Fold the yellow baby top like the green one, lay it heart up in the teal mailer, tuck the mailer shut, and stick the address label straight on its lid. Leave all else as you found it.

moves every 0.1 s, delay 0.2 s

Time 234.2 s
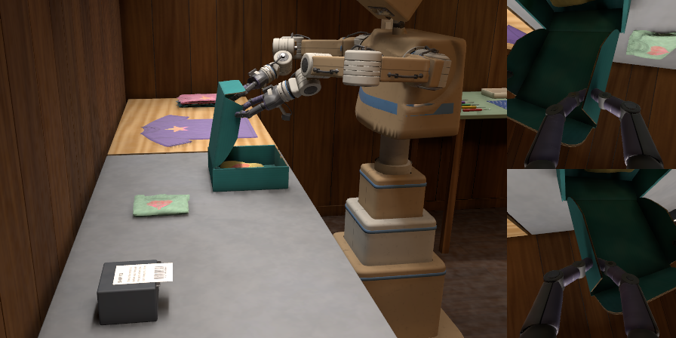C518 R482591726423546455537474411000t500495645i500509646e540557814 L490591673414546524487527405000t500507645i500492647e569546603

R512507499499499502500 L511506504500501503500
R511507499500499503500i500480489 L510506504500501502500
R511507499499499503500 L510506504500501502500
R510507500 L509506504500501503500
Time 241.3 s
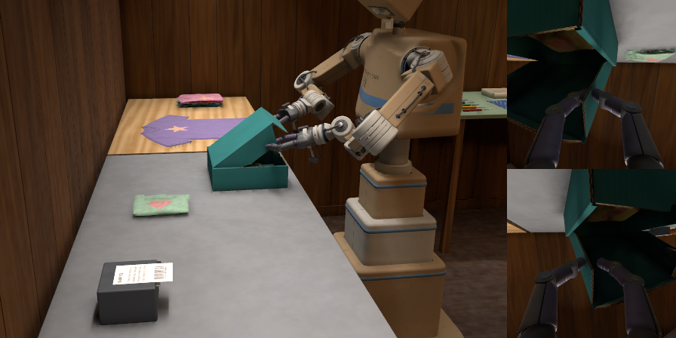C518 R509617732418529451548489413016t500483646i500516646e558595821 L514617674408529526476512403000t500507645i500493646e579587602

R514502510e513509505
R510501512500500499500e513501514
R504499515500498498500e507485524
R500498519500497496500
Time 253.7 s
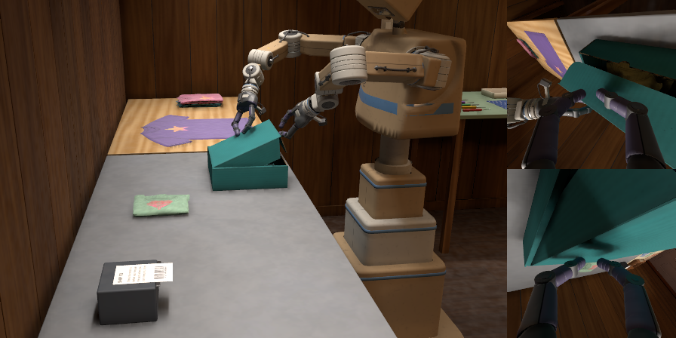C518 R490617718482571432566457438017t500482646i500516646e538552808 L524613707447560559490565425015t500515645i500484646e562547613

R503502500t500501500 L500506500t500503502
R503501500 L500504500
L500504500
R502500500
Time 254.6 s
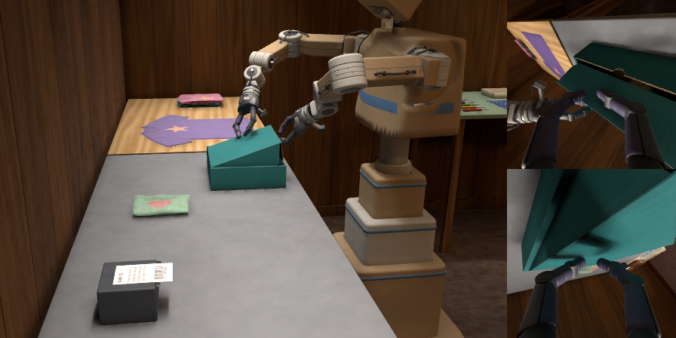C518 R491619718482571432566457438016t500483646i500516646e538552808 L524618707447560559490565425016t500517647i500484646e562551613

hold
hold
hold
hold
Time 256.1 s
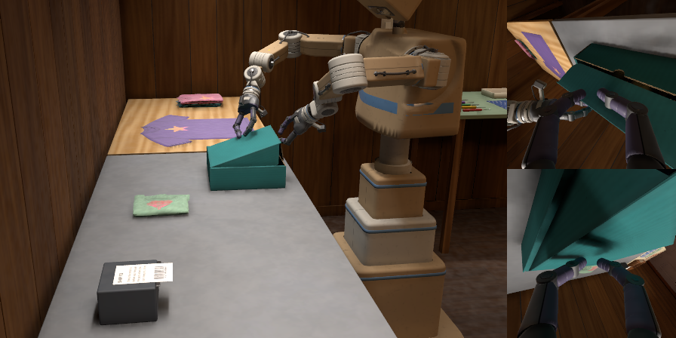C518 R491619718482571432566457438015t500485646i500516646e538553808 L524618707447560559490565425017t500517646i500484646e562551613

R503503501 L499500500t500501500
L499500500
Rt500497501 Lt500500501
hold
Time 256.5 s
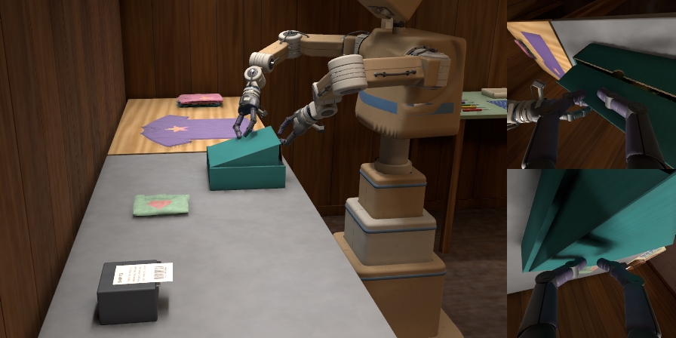C518 R491620718482570431566457438015t500484645i500516646e538553809 L524619707447560559490565425017t500518646i500484646e562552613

Rt500497502
Rt500497502 Lt500499500
hold
Lt500499499
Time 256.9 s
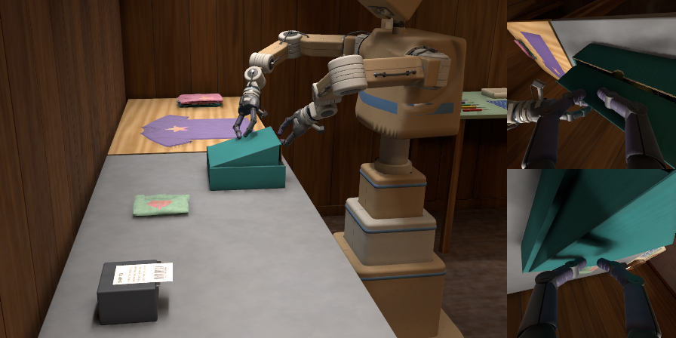C518 R492620718482570431566457438015t500484646i500516646e538553809 L524619707447560559490565425017t500518647i500484646e562552613

R503502500t500496501
Lt500499499
L501499500
R503503500 L501500500
R503504500 L501502500t500499500
R503505501t500496501 L501503500
R504505501t500496502 L501504500
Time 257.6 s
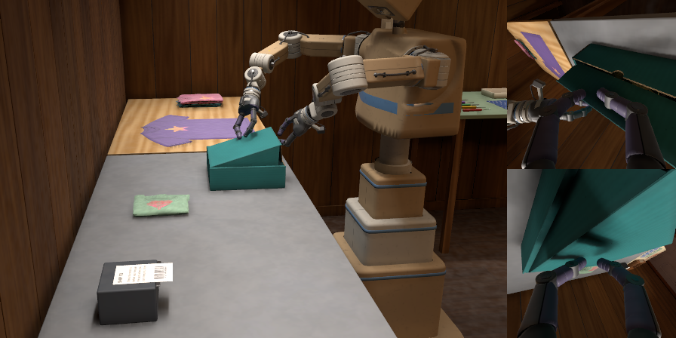C518 R492620718482571432566457438015t500484646i500516646e538553809 L524619707447560559490565425016t500516646i500484646e562553613

R504505501t500495502 L500504500
R504506501501500499500 L500504500
R503506501 L501504500
R503505501 L502503500
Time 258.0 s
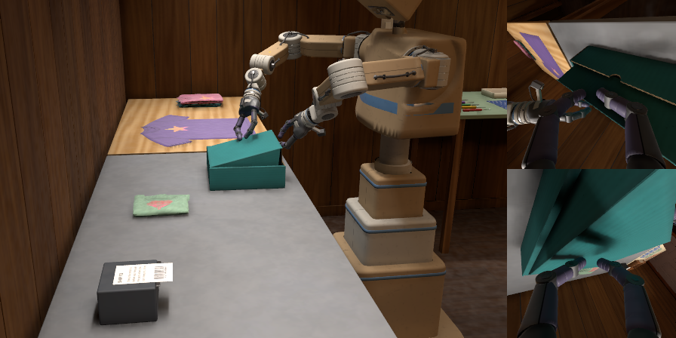C518 R492621718482570431566457438016t500483646i500516646e538554809 L524622707447560559490565425015t500516646i500484646e562555613

R503504501 L501502500
R503504501t500497501 L501502500t500501500
hold
hold
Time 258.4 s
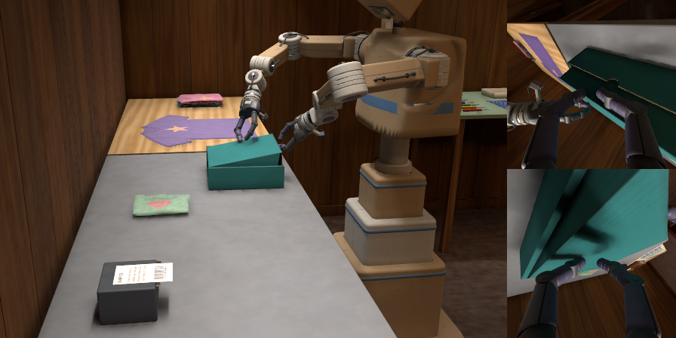C518 R492623718482571432566457438017t500483647i500516646e538555809 L524623707447560559490565425015t500516646i500484646e562557613

Rt500497500 L500498500
hold
Rt500498500
hold
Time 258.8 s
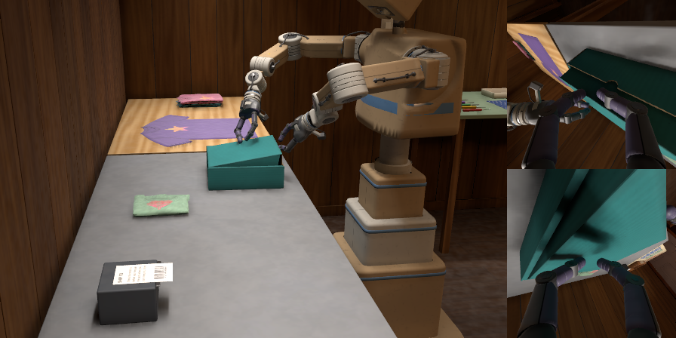C518 R492623719482571432566457438017t500483646i500516646e538555809 L524624707447560559490565425016t500516646i500484646e562557613

hold
L502498500
R503501500 L504498500
R503502500t500499501 L506498500
L507497500
R503502500 L506497499
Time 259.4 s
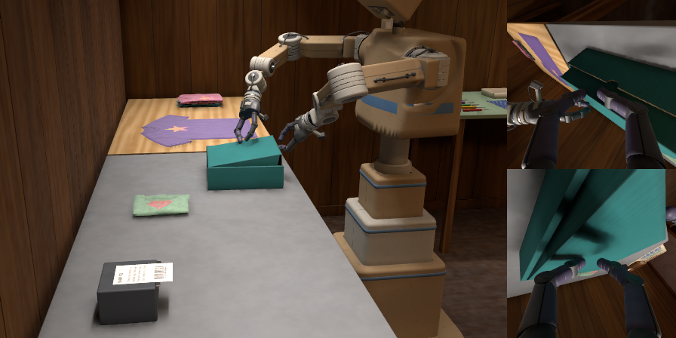C518 R492624719482571432566457438017t500483646i500516646e538555809 L524624707446560559490565425016t500517646i500484646e562557613

R503503500 L506496498e500495498
R503503500 L507495497500501500500
R502503500t500500501 L507493496
R502504500 L506491495
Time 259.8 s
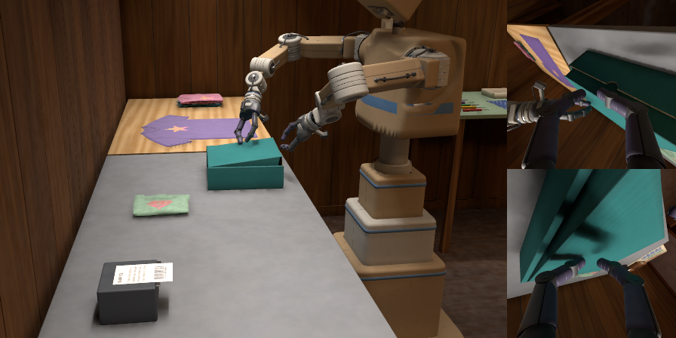C518 R493625719482571432566457438017t500483646i500516646e538556809 L527623707446560559490565425016t500517646i500484646e562556612

R503504500 L505491494
R503504500t500499500 L505491494
R503504499 L504490494
R503504499 L504491494
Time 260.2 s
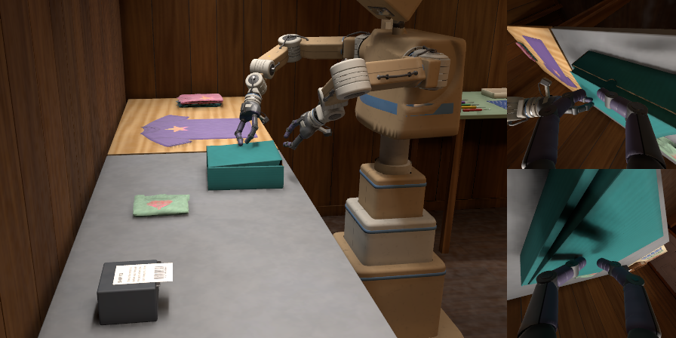C518 R493626719482571432566457438016t500484647i500516646e538557809 L529620705447560560489565425016t500517646i500484646e563554610

R503503500t500499500 L503492495
R502502500 L502495497
hold
hold
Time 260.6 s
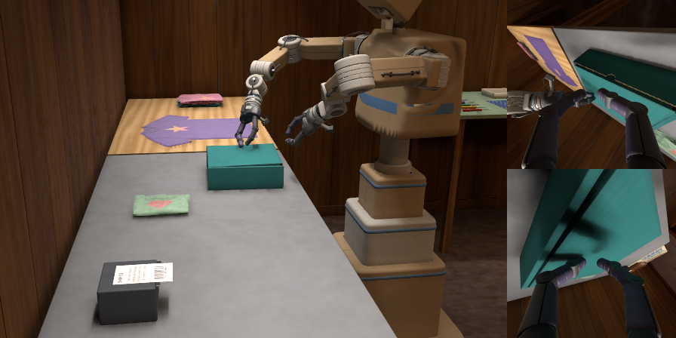C518 R493627719482571432566457438016t500484646i500516646e538557809 L530617702447560560489565425016t500517646i500484646e565551607

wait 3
L500499500
Rt500498501
hold
Rt500497501
hold
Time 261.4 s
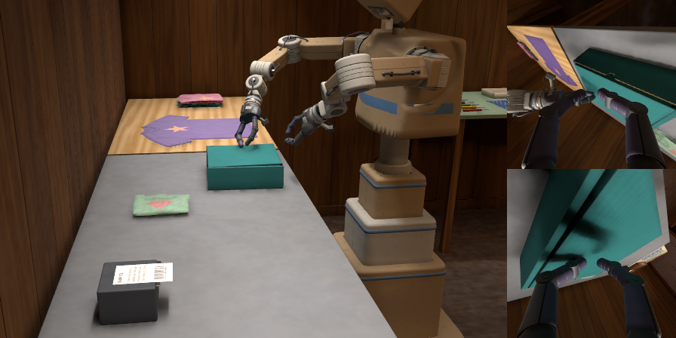C518 R493627719482571432566457438015t500484646i500516646e538558808 L530617702447560560489565425016t500517646i500484646e565551607

R502501500
R502502500
R502503500
R502503500
R502503500
R502503500
R502503500
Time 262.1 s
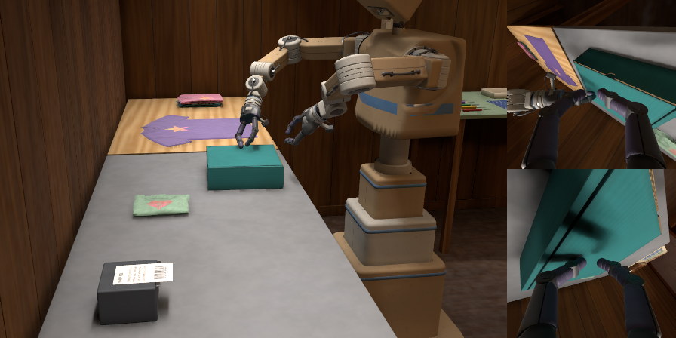C518 R493628719482571432566457438015t500484646i500516646e538558808 L530617702447560560489565425016t500517646i500484646e565551607

R502503500t500497501
R502503500
R502504500t500496501
R503504500
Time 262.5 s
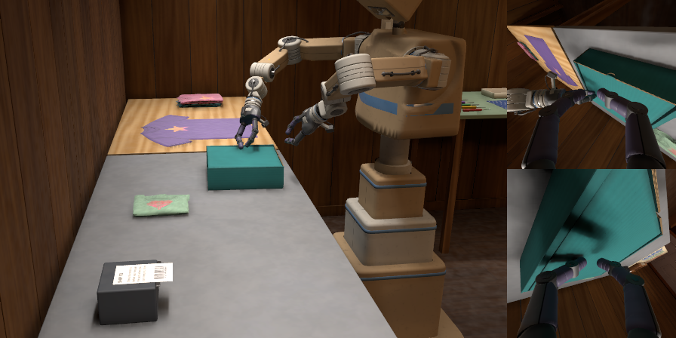C518 R493629719482571432566457438015t500484646i500516646e538558808 L530617702447560560489565425016t500517646i500484646e565551607

R503505499t500495502
R503506499t500494503
R504506499
R504506499t500492503
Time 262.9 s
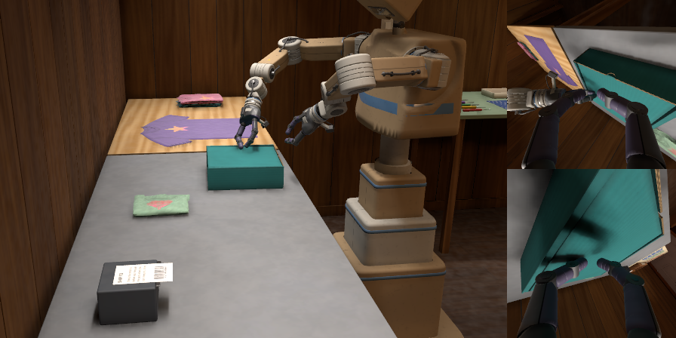C518 R493629719481571432566458438013t500486644i500516646e538559808 L530617702447560560489565425016t500517646i500484646e565551607

R501499500500500500500
Rt500491504
hold
R501500500t500492503
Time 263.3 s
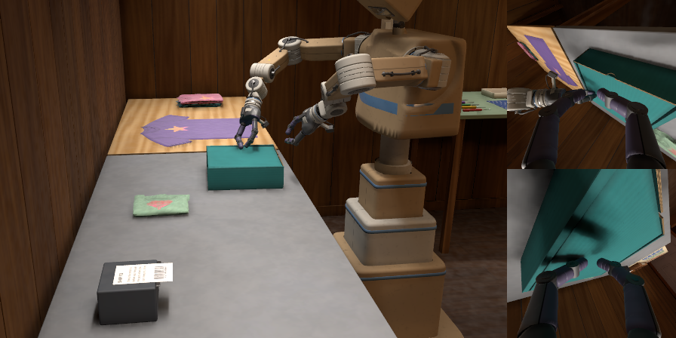C518 R492629719481571432566458438014t500485645i500516646e538559808 L530617702447560560489565425016t500517646i500484646e565551607

Rt500492503
hold
Rt500499501i500498500 L501499499t500508500i500492500
R501499500t500504499i500493498 L501498495501498500500
R501497500t500499500i500499500 L501497491503497500500
R501495500t500499500 L501497489503497500500i500497500
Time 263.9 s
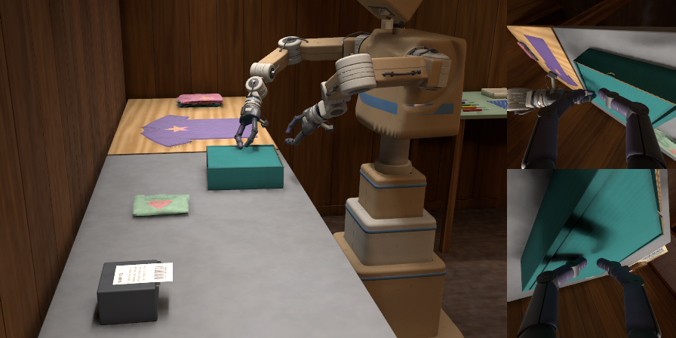C518 R492629719481571432566458438013t500485646i500515646e538559808 L530617701447560560490565425023t500520646i500481646e565551607

R501493500 L501497488503496500500
R501493501500500499500 L500496486504496500500
R501493501 L500496484504496500500
R501492501 L499498482504495500500
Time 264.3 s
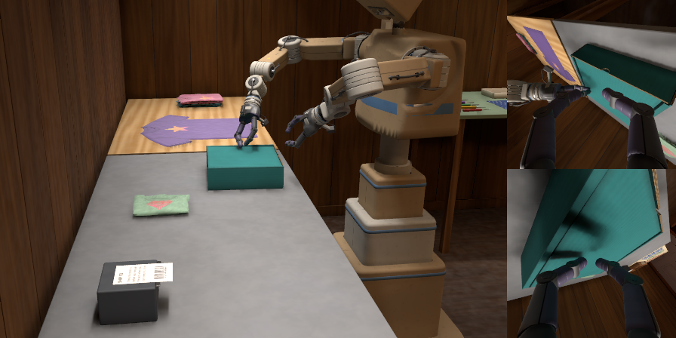C518 R492627719481571432566458438013t500485646i500514646e538558809 L530616696444557559494569428032t500525646i500476646e569553602

R501491501501499501500 L499498480506494500500
R501490502502498502500 L498499478508493499500
R501490502504497503500 L497499475509491499500
R500489502505497504500 L495499473509489499500e524511484
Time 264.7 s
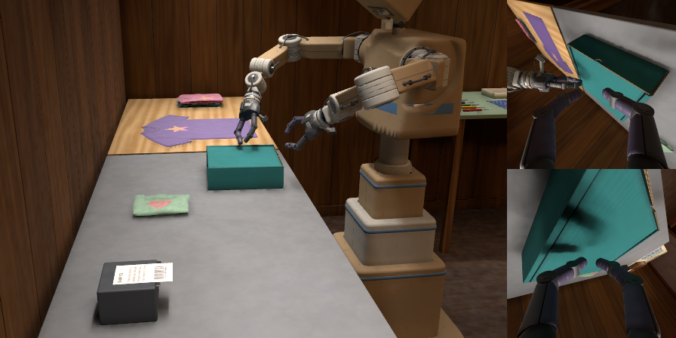C518 R492624719482571432567458438013t500485646i500514646e538556809 L529615688439553559500574433032t500525646i500476646e577557594

R500489502505497505500 L494499472510489499500e524508485
R500488503505497505500 L492500471510489500500
R500488503506497505500 L491500469511489500500
R500487503506497505500 L489499468511488499500
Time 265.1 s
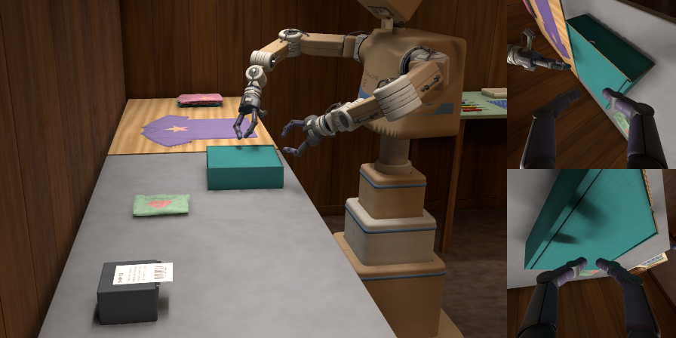C518 R492620720480575437572467439013t500485646i500514646e538551808 L526615676432546556511583446032t500525646i500476646e588561586

R499488504506497504500 L487499467510488499500
R499488504505496504500 L486499467510489499500
R499488504505496505500 L486500467510489499500
R499487505505497505500 L484499466510489500500
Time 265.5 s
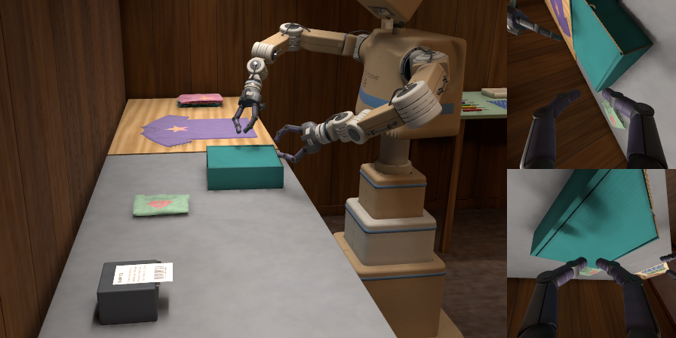C518 R491616722478579442576477439013t500485646i500514646e538546807 L520615662423539551521590462032t500525646i500476646e598564581

R499488505505498504500 L484499467509489500500
R498488505505497504500 L484499467509490499500e503498499
R498489504505497504500 L484499468509491499500
R499489504504498504500 L483498469508491499500
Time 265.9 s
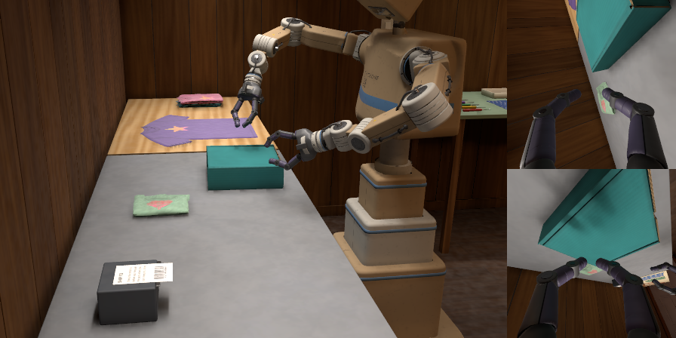C518 R490611723475581447580487442013t500485646i500514646e539541805 L512615647416533543527594479032t500525646i500476646e604565579

R499489504504498503500 L485499471507491499500
R499490505504498503500 L485498473507492500500
R499491504503498503500 L487498476506493500500
R499492504502498503500 L488499479505494500500
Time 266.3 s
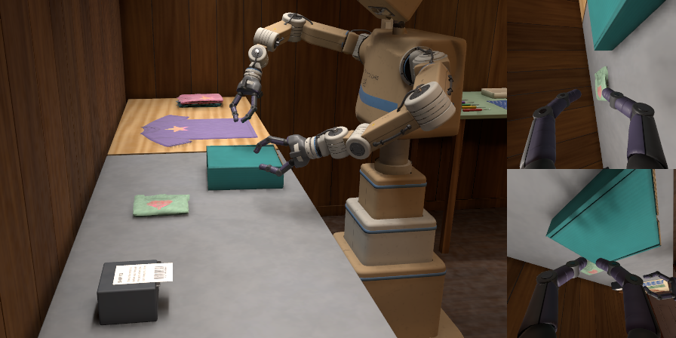C518 R489607725473583452583495444013t500485646i500514646e539536804 L505615633412530536530595495032t500525646i500476646e605565578

R500494504502498502500 L491499483504495500500
L496498492
R501498501
hold
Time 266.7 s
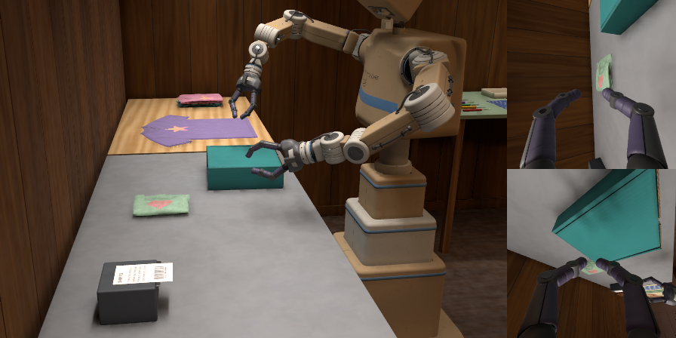C518 R488604726471584454584500446013t500485646i500514646e540534804 L500615625409528531530595504032t500525646i500476646e605565578

hold
hold
hold
R501499502 L501498502
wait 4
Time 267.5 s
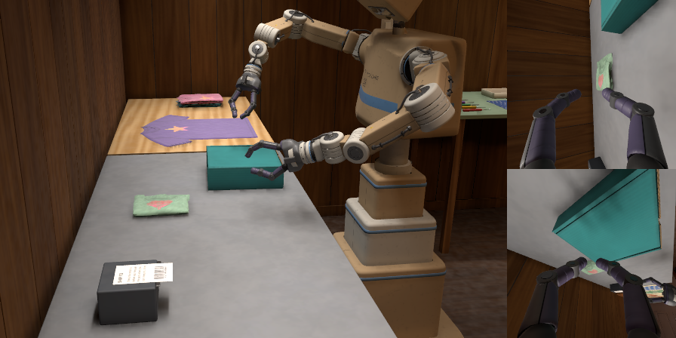C518 R488604726471584454585500447013t500485646i500514646e540533803 L500615624409528531530595504032t500525646i500476646e605565578

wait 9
B500501500
B501506500
B503514500
B506523500
L500500498 B508531501
B509539501
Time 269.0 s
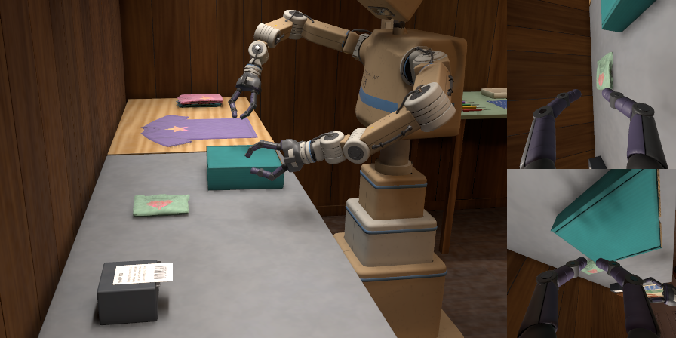C518 R488604724471584454585500447013t500485646i500514646e540534801 L500615622409528531530595504032t500525646i500476646e605565575

B510546501
L502499499500500500500 B511551501
B513556501
B514561501
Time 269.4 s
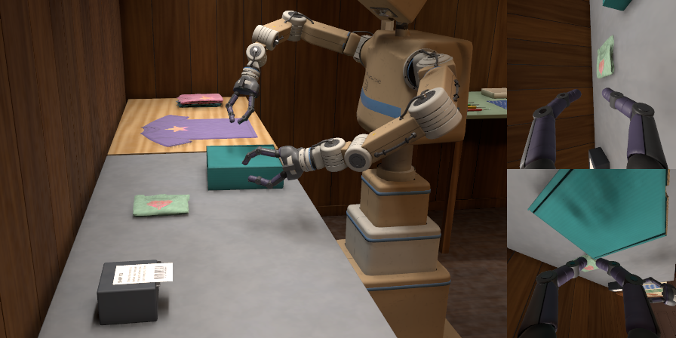C518 R486604707471584454585500447013t500485646i500514646e538534784 L498615605409528531530595504032t500525646i500476646e603565559

B515565501
B516567501
B516569501
B516569501
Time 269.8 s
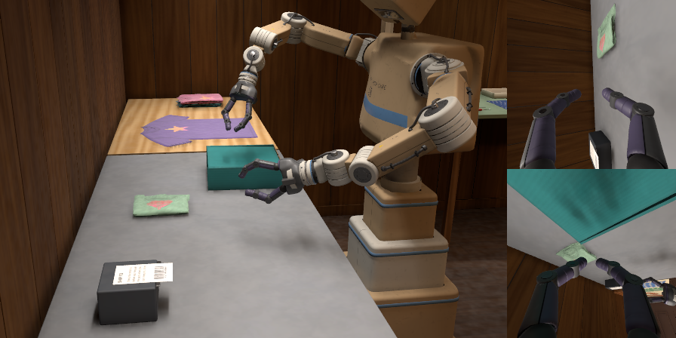C518 R484604680471584454585500447013t500485646i500514646e535534757 L496615578409528530530595504032t500525646i500476646e601565532

B515566501
B515566501
B514562501
B513558501
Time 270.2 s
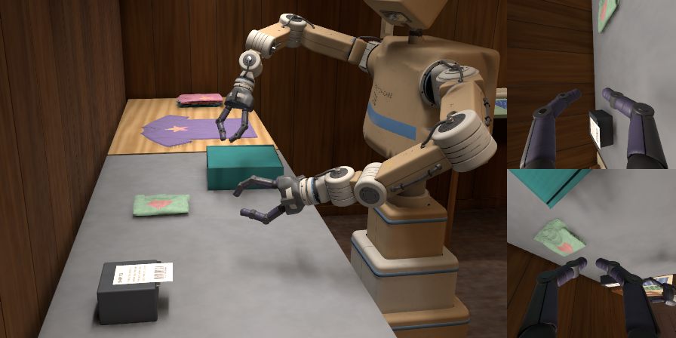C518 R481604648472584454585500447013t500485646i500514646e532533726 L493615547409528530530595504032t500525646i500476646e599565502

B512552501
B511547501
B509540501
B507533501
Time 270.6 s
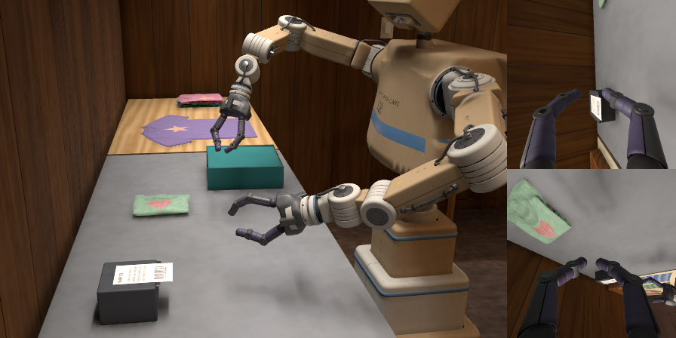C518 R479604625472584454585500448013t500485646i500514646e530534700 L492615523409528530530595504032t500525646i500476646e597565476

B506526501
B504516500
B502508500
hold
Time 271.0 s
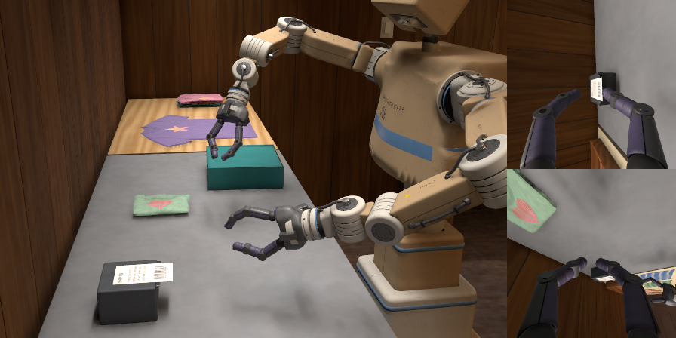C518 R478604606472584454585500448013t500485646i500514646e528534685 L490615505409528530530595505032t500525646i500476646e596565460

hold
hold
L501499499
hold
